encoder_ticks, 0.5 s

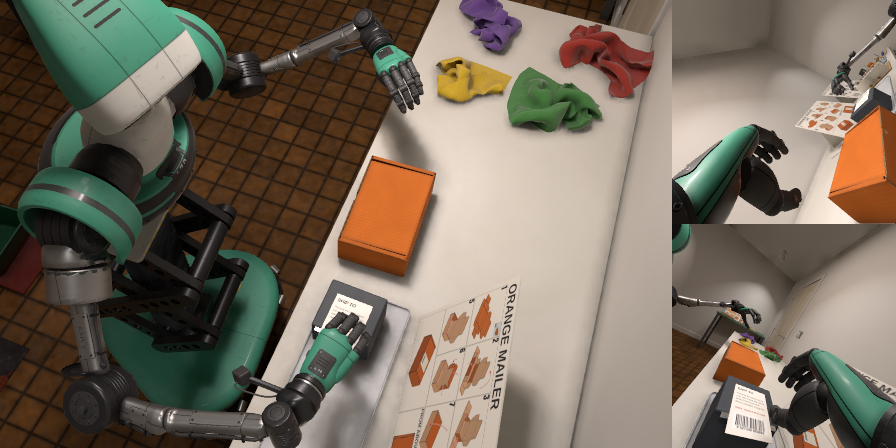R joints 31 48 -10 92 123 -71 -63, 513 -205 953, 10 66 -74, 28 70 66, 34, tips 15 23 124, 21 72 125, 4 71 125, -12 72 122, -28 74 109. L joints 13 35 28 102 112 -74 -78, 503 325 995, 62 -52 -59, -17 65 -74, 52, tips 15 -13 124, 21 -80 126, 4 -80 126, -13 -81 122, -28 -83 109. Torso joints 215. Base. Camera 638 -665 2073, -15 51 -84, 96 28 0
2402,2597,1932,3095,3446,1238,1334,34,15,23,124,21,72,125,4,71,125,-12,72,122,-28,74,109,2193,2442,2366,3208,3319,1204,1165,52,15,-13,124,21,-80,126,4,-80,126,-13,-81,122,-28,-83,109,215,0,0,2048

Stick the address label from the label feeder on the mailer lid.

2448,2527,1935,2894,3491,1055,1121,34,15,22,124,21,71,125,4,71,125,-12,72,122,-28,73,109,2193,2442,2367,3208,3320,1204,1165,52,15,-13,124,21,-80,126,4,-81,126,-13,-81,122,-28,-83,109,215,0,0,2048
